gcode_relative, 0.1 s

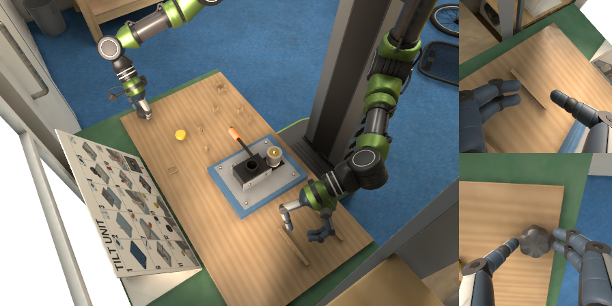R 674 -240 37, 0 0 -100, 13 -99 0, 52, tips 0 -35 145, 12 35 146, -12 33 146. L 518 413 83, 60 26 -76, 63 -74 24, 40, tips 0 29 130, 12 -27 130, -12 -27 130. Base. Camera 792 575 886, -27 -49 -83, -85 53 -4

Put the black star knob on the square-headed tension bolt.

T1 G91 G1 X0.0 Y0.0 Z0.0 A0.0 B0.0 C0.0 S42.6
T1 M100 (thumb) 0.0 1.2 0.0
T1 M100 (middle) 0.0 -1.2 0.0
T2 G91 G1 X0.0 Y0.0 Z0.0 A0.0 B0.0 C0.0 S39.7
